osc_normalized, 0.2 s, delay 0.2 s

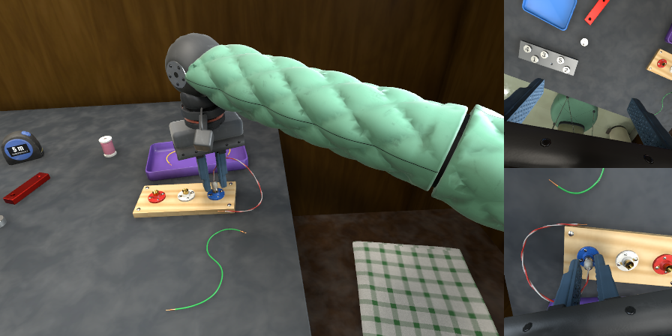R 793 -347 42, 0 0 -100, -17 99 0, 18. L 779 23 308, 0 0 -100, 0 -100 0, 110. Camera 310 -350 394, 82 -11 -56, -17 -98 -5

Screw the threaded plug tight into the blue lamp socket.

[0.000, 0.000, 0.000, 0.000, 0.000, 0.000, 0.83, 0.000, 0.000, 0.000, 0.000, 0.000, 0.000, -1.00]
